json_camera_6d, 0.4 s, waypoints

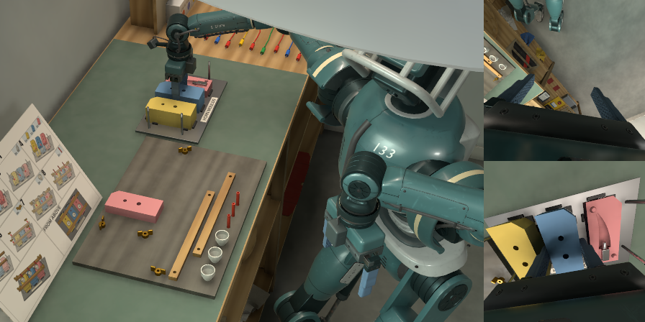R -176 -199 2145, -3 75 66, 25 -64 73, 56. L 181 179 1302, -4 75 66, 42 61 -67, 110. Base. Camera 1336, 4 -75 -66
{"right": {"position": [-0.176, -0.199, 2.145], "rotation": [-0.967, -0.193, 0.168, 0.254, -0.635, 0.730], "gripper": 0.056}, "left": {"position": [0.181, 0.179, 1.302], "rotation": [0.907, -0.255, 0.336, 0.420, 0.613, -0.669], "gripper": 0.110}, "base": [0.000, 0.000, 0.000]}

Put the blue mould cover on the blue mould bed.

{"right": {"position": [-0.177, -0.199, 2.145], "rotation": [-0.967, -0.193, 0.168, 0.254, -0.635, 0.730], "gripper": 0.071}, "left": {"position": [0.181, 0.179, 1.302], "rotation": [0.907, -0.255, 0.336, 0.420, 0.613, -0.669], "gripper": 0.110}, "base": [0.000, 0.000, 0.000]}
